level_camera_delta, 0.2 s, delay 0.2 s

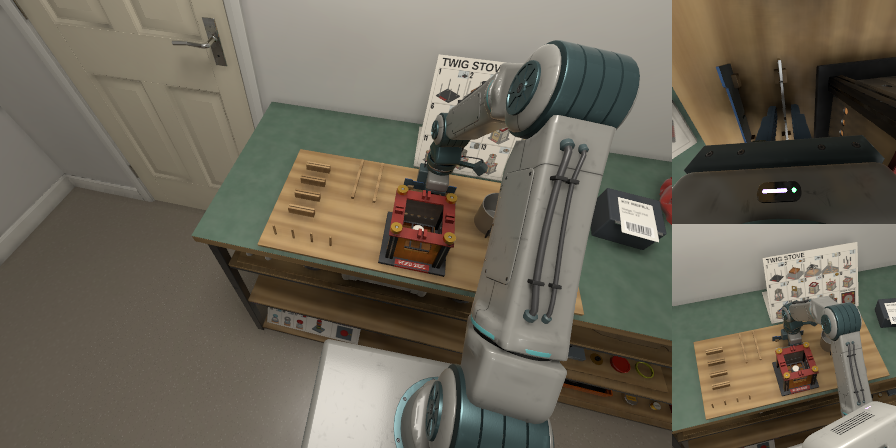R 245 679 556, -2 100 -7, -24 -8 -97, 20. Camera 709, 0 81 58, 100 0 0

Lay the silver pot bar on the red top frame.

R500501501500500500493
